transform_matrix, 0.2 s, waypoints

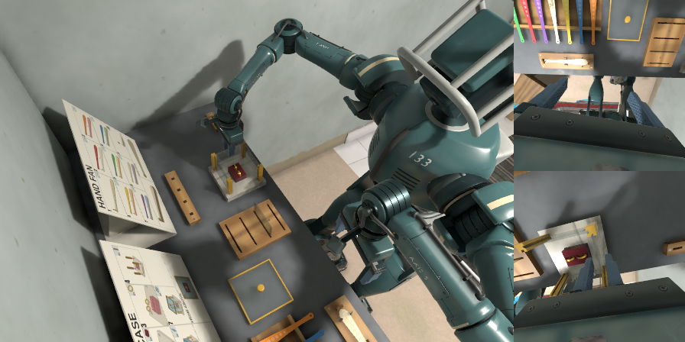R 441 -334 876, 2 0 -100, 20 -98 0, 22. L 307 172 1070, 0 0 -100, 0 -100 0, 110. Base. Camera 622 386 1768, -22 -55 -81, -95 32 4
right matrix: 0.980 0.199 0.016 0.441 0.199 -0.980 0.003 -0.334 0.016 0.000 -1.000 0.876; gripper: 0.022
left matrix: 1.000 0.001 0.000 0.307 0.001 -1.000 0.000 0.172 0.000 0.000 -1.000 1.070; gripper: 0.110
base: 0.000 0.000 0.000

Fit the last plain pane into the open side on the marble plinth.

right matrix: 0.969 0.246 0.011 0.439 0.246 -0.969 0.001 -0.316 0.011 0.002 -1.000 0.899
left matrix: 1.000 0.001 0.000 0.307 0.001 -1.000 -0.001 0.172 0.000 0.001 -1.000 1.070
